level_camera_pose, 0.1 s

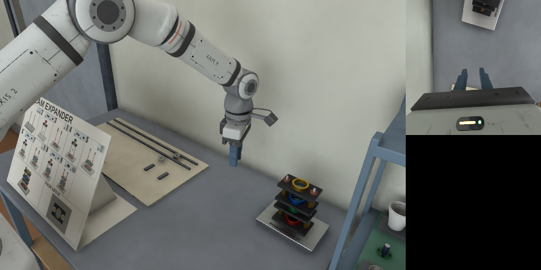R 92 490 706, 0 100 -1, -38 -1 -92, 28. Base. Camera 629, 0 51 86, 100 0 0
R523623426500600499462499408028 B500500500

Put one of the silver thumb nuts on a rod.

R512626434500600500476500403036
